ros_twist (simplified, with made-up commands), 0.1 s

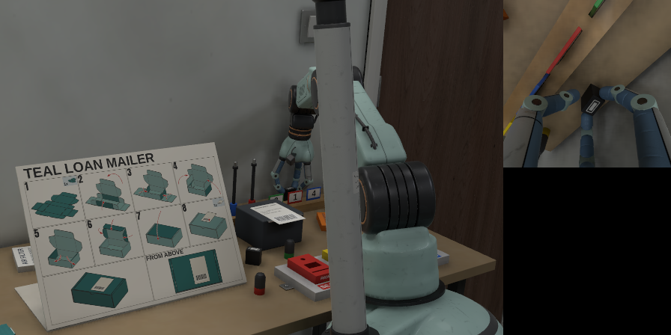R 529 -430 34, 8 -1 -100, 100 -3 8, 34, tips 0 -20 146, 24 14 147, -24 13 147. Base. Camera -690 1094 702, 64 -71 -30, -73 -68 5

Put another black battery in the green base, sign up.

twist: {linear: {x: 0.000, y: 0.000, z: 0.000}, angular: {x: 0.00, y: 0.00, z: 0.00}}
gripper: {position: 0.032}
thumb: {thumb_x: 0.000, thumb_y: 0.015, thumb_z: 0.000}
index: {index_x: 0.000, index_y: 0.000, index_z: 0.000}
middle: {middle_x: 0.000, middle_y: 0.000, middle_z: 0.000}
cmd_vel: {linear: {x: 0.000, y: 0.000}, angular: {z: 0.00}}
